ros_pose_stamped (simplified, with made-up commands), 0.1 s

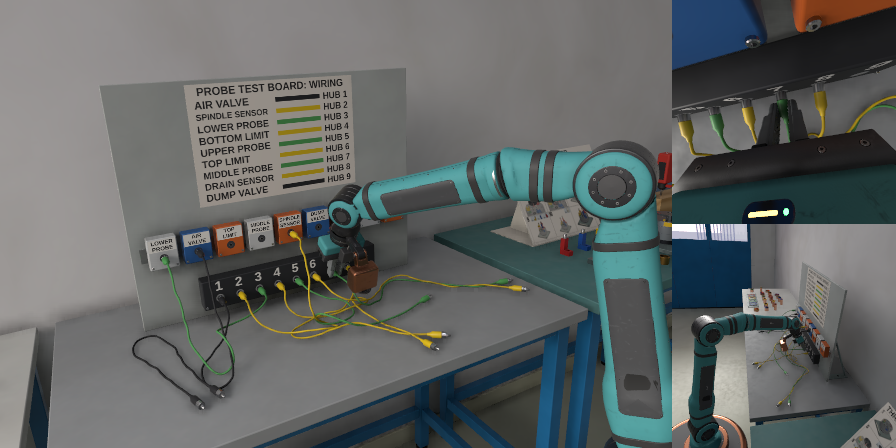R 794 13 69, 41 -19 -89, -42 -91 0, 13. Base. Camera 11 948 582, 61 -74 -30, -78 -62 -5
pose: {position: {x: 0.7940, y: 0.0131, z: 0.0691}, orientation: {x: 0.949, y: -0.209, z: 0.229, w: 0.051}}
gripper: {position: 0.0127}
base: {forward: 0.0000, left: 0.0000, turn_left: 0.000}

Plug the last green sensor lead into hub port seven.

pose: {position: {x: 0.7947, y: 0.0124, z: 0.0687}, orientation: {x: 0.949, y: -0.209, z: 0.229, w: 0.050}}
gripper: {position: 0.0327}
base: {forward: -0.0001, left: 0.0001, turn_left: 0.000}
